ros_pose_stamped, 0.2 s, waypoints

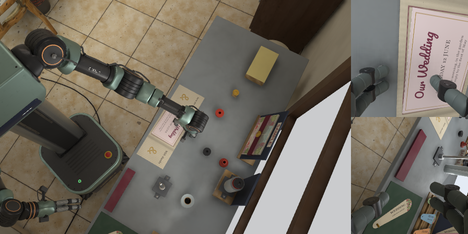R 383 -90 937, 39 54 -75, 41 62 66, 56, tips 0 -37 146, 12 36 147, -12 36 147. L 446 476 787, -24 -7 -97, -93 -27 25, 56, tips 0 37 145, 12 -35 147, -12 -36 147. Base. Camera 666 191 2189, -20 20 -96, 70 71 1
right_pose: {position: {x: 0.3831, y: -0.0896, z: 0.9373}, orientation: {x: 0.275, y: 0.894, z: 0.336, w: 0.114}}
right_gripper: {position: 0.0561}
right_thumb: {thumb_x: 0.0000, thumb_y: -0.0372, thumb_z: 0.1457}
right_index: {index_x: 0.0115, index_y: 0.0360, index_z: 0.1468}
right_middle: {middle_x: -0.0115, middle_y: 0.0359, middle_z: 0.1469}
left_pose: {position: {x: 0.4459, y: 0.4755, z: 0.7866}, orientation: {x: 0.792, y: -0.597, z: -0.077, w: 0.102}}
left_gripper: {position: 0.0557}
left_thumb: {thumb_x: 0.0000, thumb_y: 0.0371, thumb_z: 0.1453}
left_index: {index_x: 0.0115, index_y: -0.0355, index_z: 0.1467}
left_middle: {middle_x: -0.0115, middle_y: -0.0360, middle_z: 0.1465}
base: {forward: 0.0000, left: 0.0000, turn_left: 0.000}

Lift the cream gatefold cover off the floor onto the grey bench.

right_pose: {position: {x: 0.3832, y: -0.0897, z: 0.9373}, orientation: {x: 0.275, y: 0.893, z: 0.336, w: 0.114}}
right_gripper: {position: 0.0567}
right_thumb: {thumb_x: 0.0000, thumb_y: -0.0372, thumb_z: 0.1456}
right_index: {index_x: 0.0115, index_y: 0.0361, index_z: 0.1468}
right_middle: {middle_x: -0.0115, middle_y: 0.0362, middle_z: 0.1469}
left_pose: {position: {x: 0.4479, y: 0.4760, z: 0.7867}, orientation: {x: 0.793, y: -0.597, z: -0.073, w: 0.100}}
left_gripper: {position: 0.0564}
left_thumb: {thumb_x: 0.0000, thumb_y: 0.0376, thumb_z: 0.1453}
left_index: {index_x: 0.0115, index_y: -0.0358, index_z: 0.1468}
left_middle: {middle_x: -0.0115, middle_y: -0.0364, middle_z: 0.1464}
base: {forward: 0.0001, left: 0.0000, turn_left: 0.000}
